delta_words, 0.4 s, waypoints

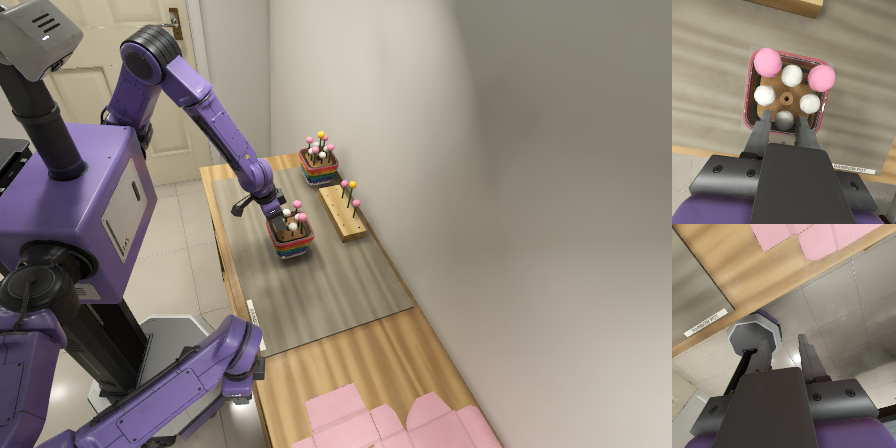R -94 799 256, 0 100 0, 9 0 -100, 40. L -72 838 751, 28 95 13, 40 0 -92, 36. Base. Camera 989, 9 74 67, 99 -12 0

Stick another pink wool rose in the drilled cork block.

R right 0 L right 22 up 61 away 26 cw 3 B500500500
